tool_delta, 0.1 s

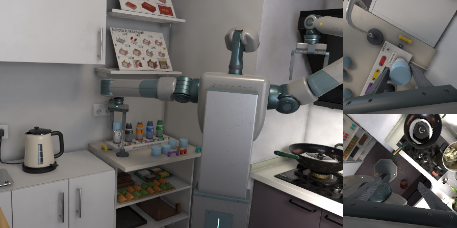R 648 82 1476, 0 100 0, 94 0 -35, 128. L -326 520 2013, 0 100 0, -96 0 28, 70. Base. Camera 651, 1 19 98, 100 -6 0

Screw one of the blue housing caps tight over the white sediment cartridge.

L500501501500500547486 B500500500
